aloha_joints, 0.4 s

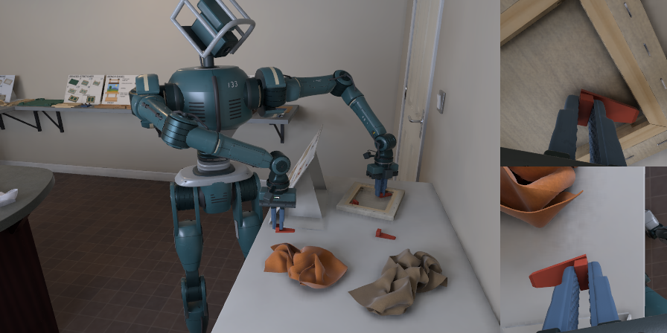R joints 85 -13 -114 75 -89 67 114, 367 134 66, 0 -1 -100, -41 -91 1, 11. L joints 79 106 -122 89 -85 48 -20, 180 625 24, -1 0 -100, 0 100 0, 12. Torso joints 504. Base. Camera 1338 -196 649, -91 23 -35, 26 97 -3
[1.381, 1.858, -2.127, 1.561, -1.492, 0.839, -0.342, 0.11, 1.478, -0.234, -1.993, 1.314, -1.561, 1.170, 1.991, 0.10, 0.504, 0.000, 0.000, 0.000]

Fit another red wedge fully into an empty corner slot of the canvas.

[1.399, 1.849, -2.133, 1.507, -1.455, 0.855, -0.398, 0.10, 1.482, -0.233, -1.990, 1.318, -1.558, 1.173, 1.993, 0.00, 0.502, 0.000, 0.000, 0.000]
